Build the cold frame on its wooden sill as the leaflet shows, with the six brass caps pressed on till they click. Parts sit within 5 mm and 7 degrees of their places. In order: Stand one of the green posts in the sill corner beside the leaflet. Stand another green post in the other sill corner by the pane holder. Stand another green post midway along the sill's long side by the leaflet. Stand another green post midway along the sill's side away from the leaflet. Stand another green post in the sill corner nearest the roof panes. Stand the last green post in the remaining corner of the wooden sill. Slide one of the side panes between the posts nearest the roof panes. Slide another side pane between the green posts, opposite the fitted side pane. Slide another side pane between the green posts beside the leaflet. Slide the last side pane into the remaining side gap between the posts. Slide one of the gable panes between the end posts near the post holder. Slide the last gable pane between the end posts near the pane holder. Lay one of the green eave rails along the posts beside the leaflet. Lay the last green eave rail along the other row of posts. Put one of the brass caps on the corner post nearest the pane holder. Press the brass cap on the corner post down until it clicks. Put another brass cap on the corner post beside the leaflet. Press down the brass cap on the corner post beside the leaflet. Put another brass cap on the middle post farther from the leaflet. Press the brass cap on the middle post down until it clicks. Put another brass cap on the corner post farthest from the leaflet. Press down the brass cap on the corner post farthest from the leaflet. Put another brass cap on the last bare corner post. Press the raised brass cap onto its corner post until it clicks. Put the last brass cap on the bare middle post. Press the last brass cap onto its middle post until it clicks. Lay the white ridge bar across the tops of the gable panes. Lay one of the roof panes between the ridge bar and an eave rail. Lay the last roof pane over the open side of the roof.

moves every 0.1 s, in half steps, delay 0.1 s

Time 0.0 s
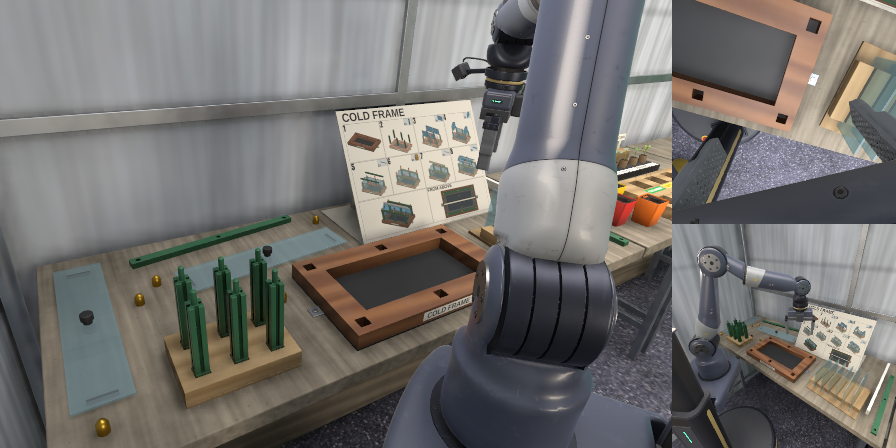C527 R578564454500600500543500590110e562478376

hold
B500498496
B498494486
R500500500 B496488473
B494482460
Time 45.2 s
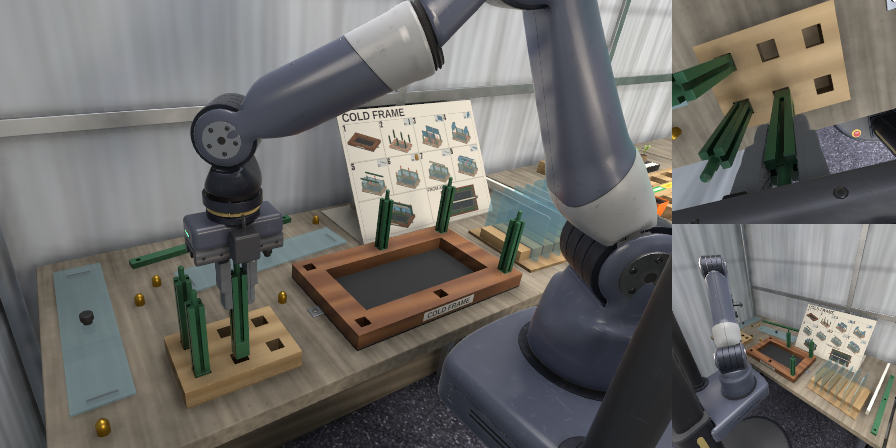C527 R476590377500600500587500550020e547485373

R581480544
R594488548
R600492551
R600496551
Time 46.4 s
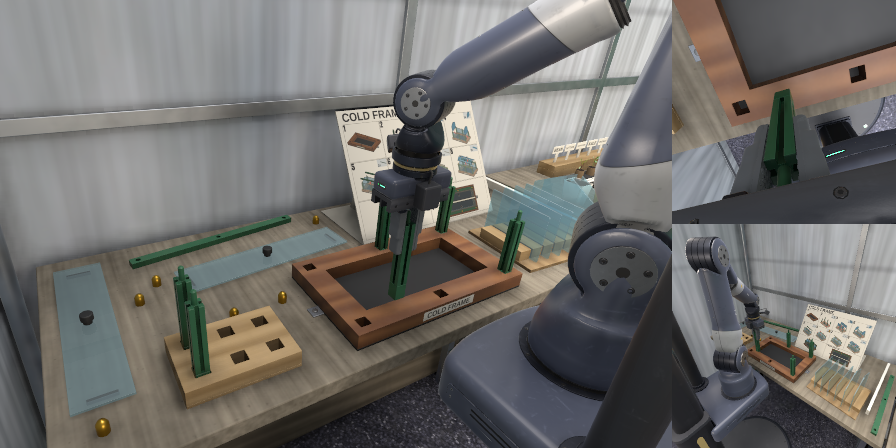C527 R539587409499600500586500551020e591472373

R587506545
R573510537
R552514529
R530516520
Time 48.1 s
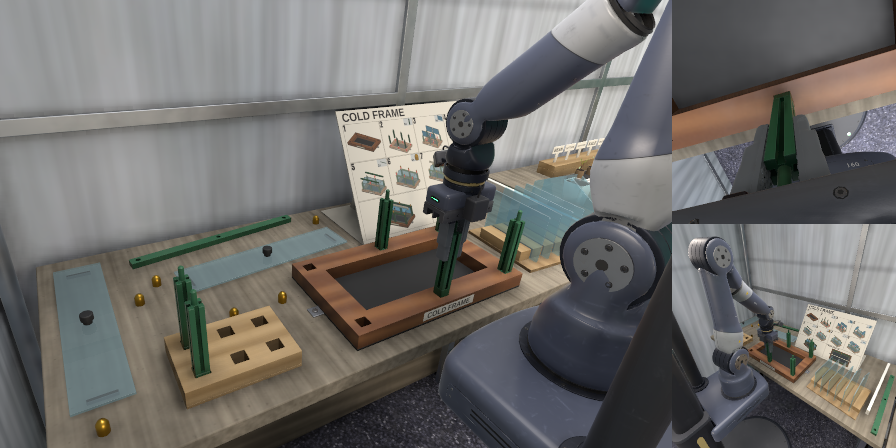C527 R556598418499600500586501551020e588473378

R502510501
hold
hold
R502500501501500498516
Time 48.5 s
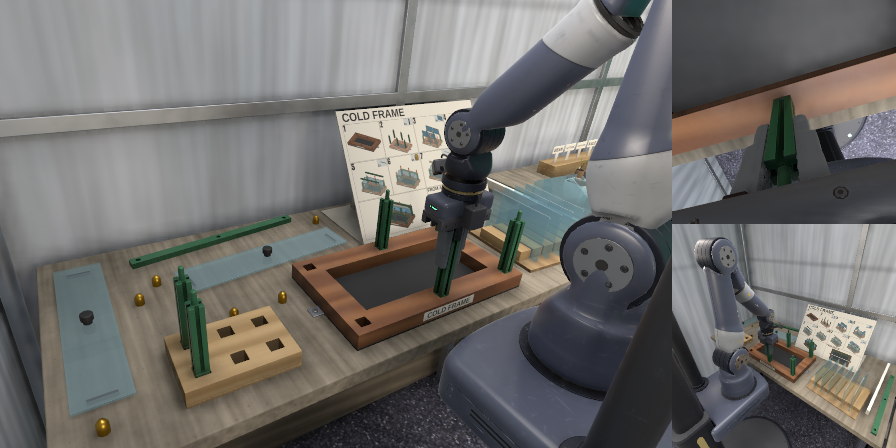C527 R556600418499600500586501551020e587473379

hold
hold
R500500500
R500498500
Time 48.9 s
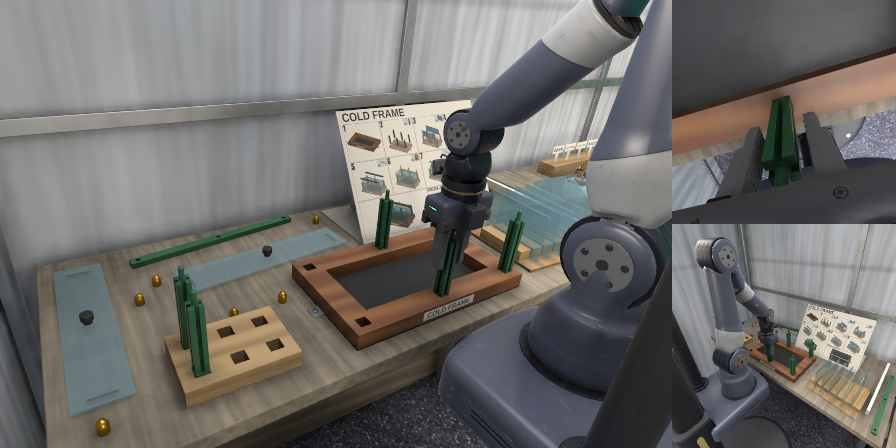C527 R556600418500600501586500551036e587473380

R500490500
R502478501
R502460501
R500440500
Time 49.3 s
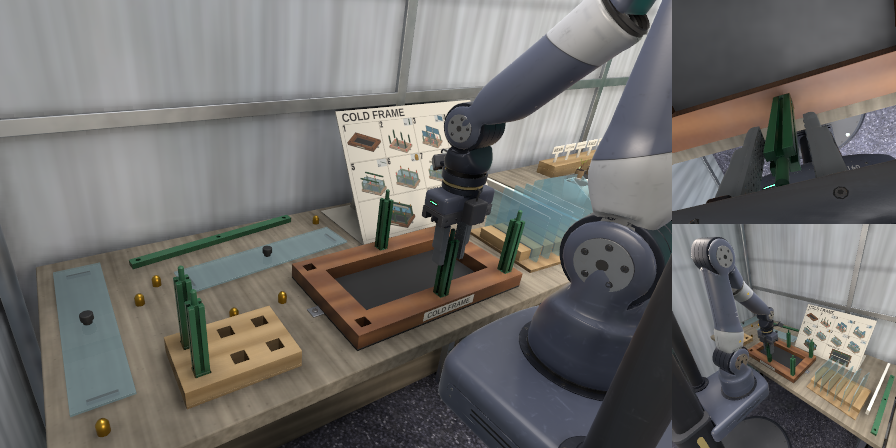C527 R556595418500600501586500551036e590472375

R496418498
R491404495
R476402490
R458404485
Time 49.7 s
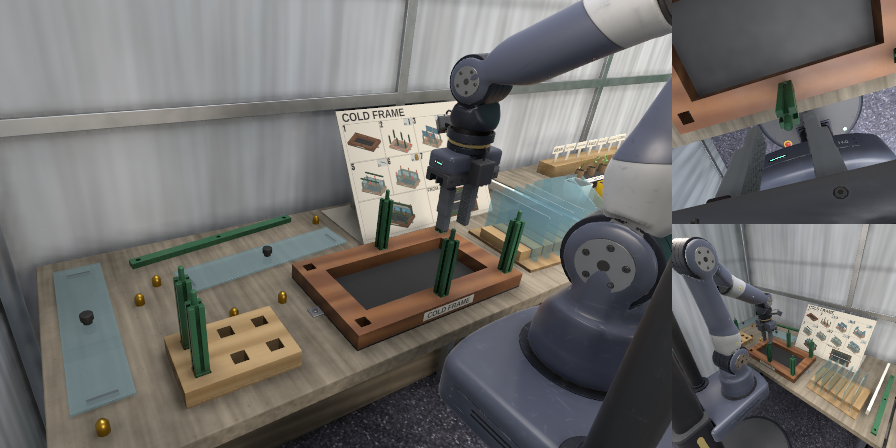C527 R554576417500600501586500550036e601473363

R437422479
R420446472
R407470466
R402490463
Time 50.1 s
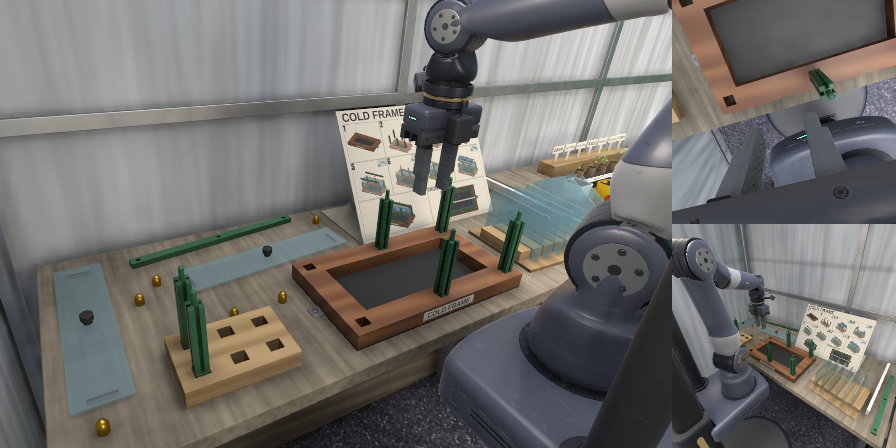C527 R537563411500600501586499550036e601472366

R399506464
R397514463
R399518464
R399520464499502502500
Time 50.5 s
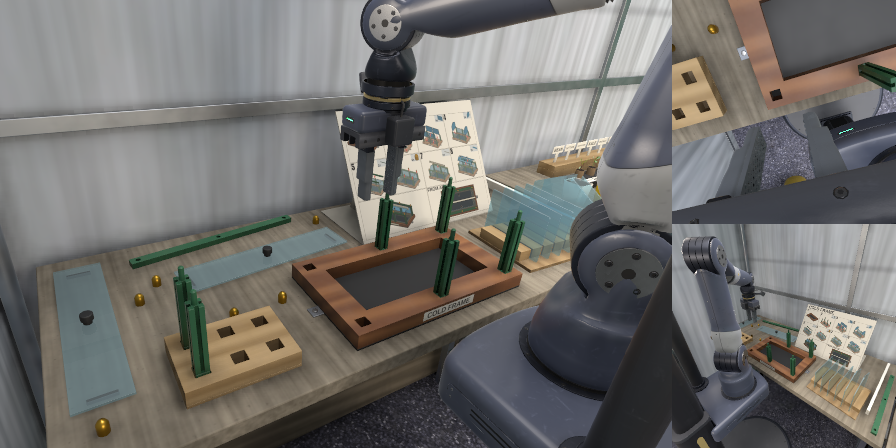C527 R516564404500600501586499551036e587472374

R399522464
R400522462
R402520463
R399520464
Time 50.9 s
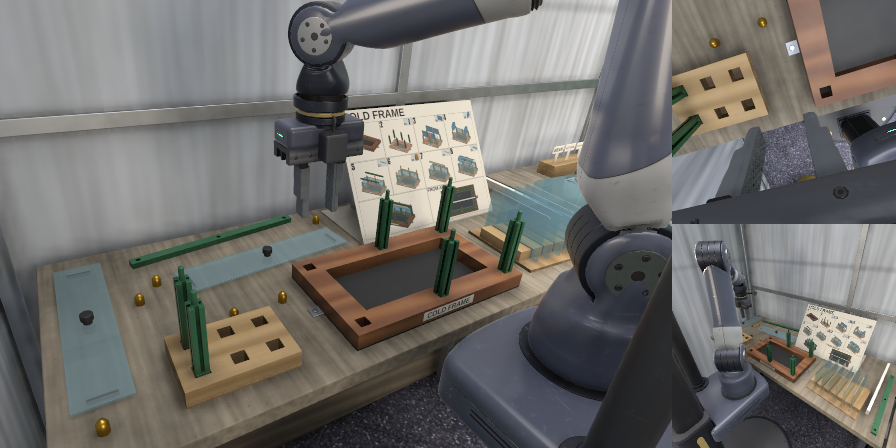C527 R493569396500600501587499550036e568476377

R401520465
R402520463
R402522463
R406522465
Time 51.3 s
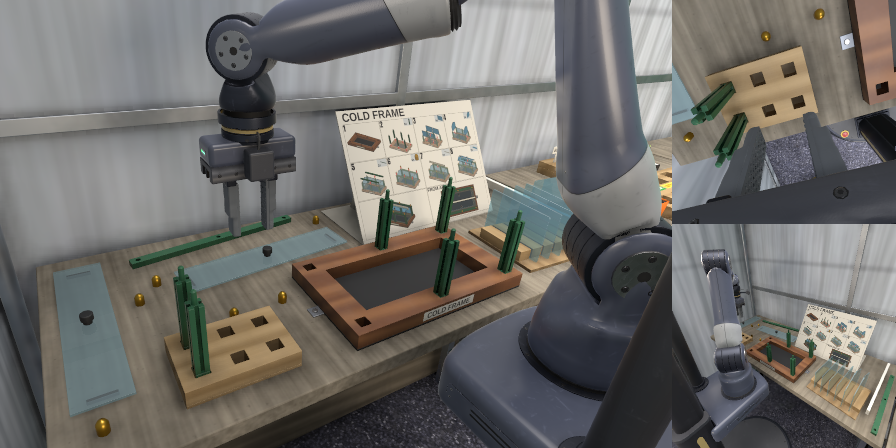C527 R472573388500600501587499550036e549484377

R414522470
R431522476
R453520483
R474516489
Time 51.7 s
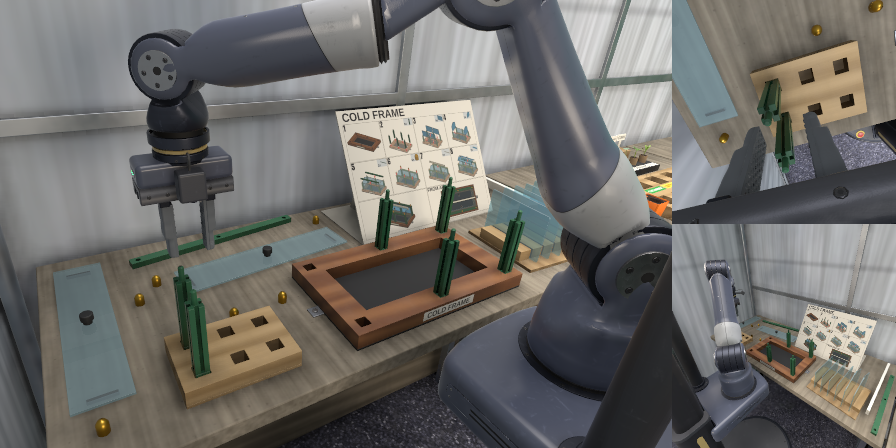C527 R456578382500600500587500550036e536493375

R489508495
R498502499
hold
hold
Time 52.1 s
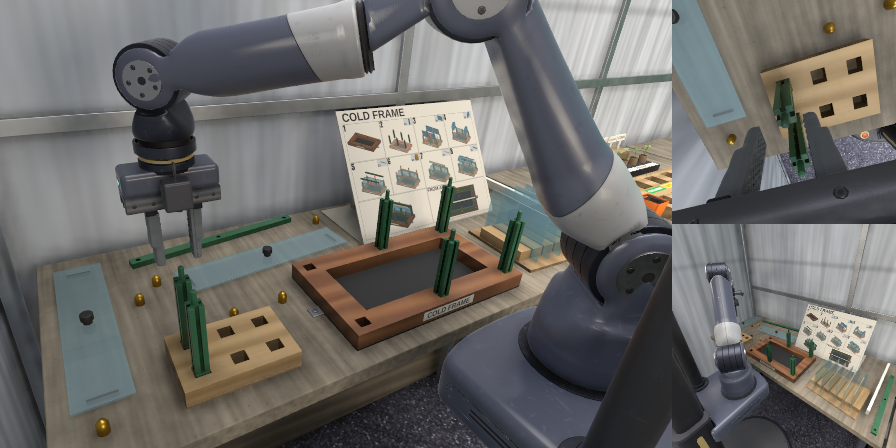C527 R454579382500600500587500550036e534494375

R503512499
R503528499
R504550500
R504566502
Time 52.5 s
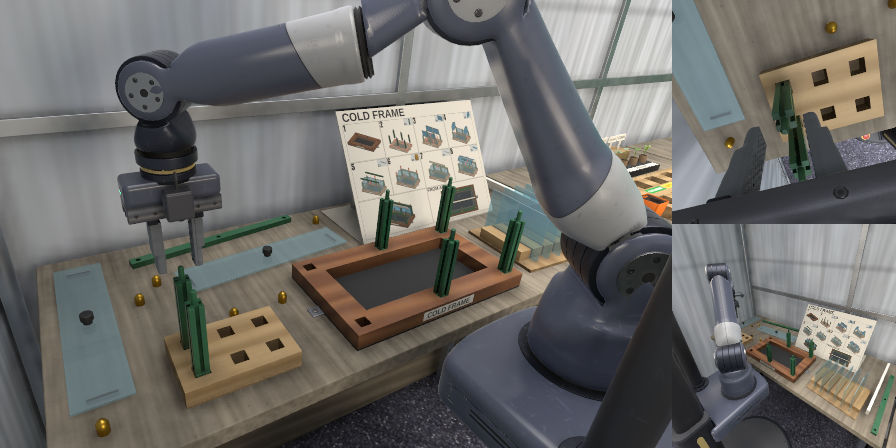C527 R454585382500600500587500550036e533496375

R502564501
R502554501
R503538499
R503524499
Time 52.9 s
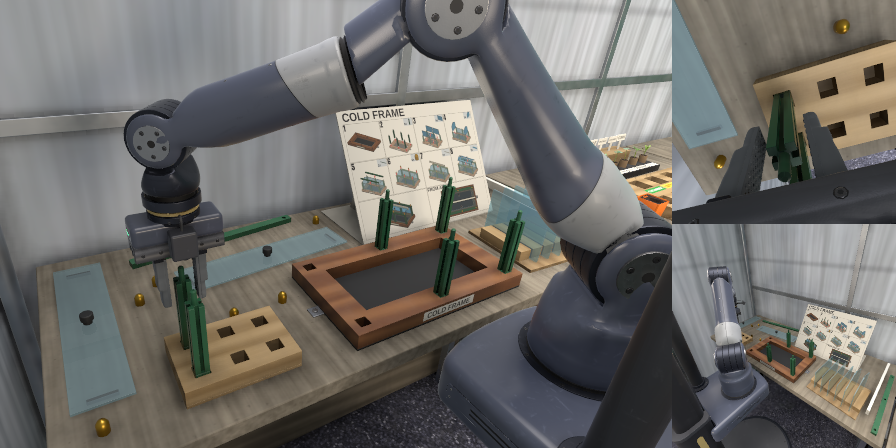C527 R454598382500600500587500550036e529499376

R502512501
hold
hold
R503498499499500502465
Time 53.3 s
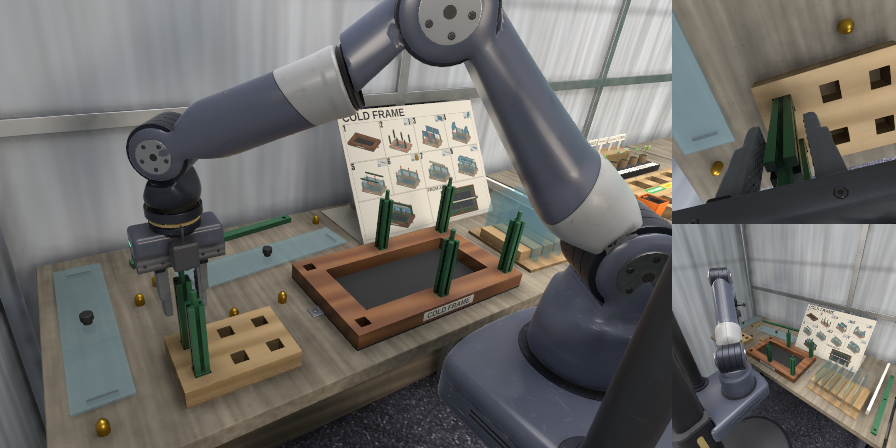C527 R454599382500600500587500550036e528500376

hold
R502498501500500500500
hold
hold
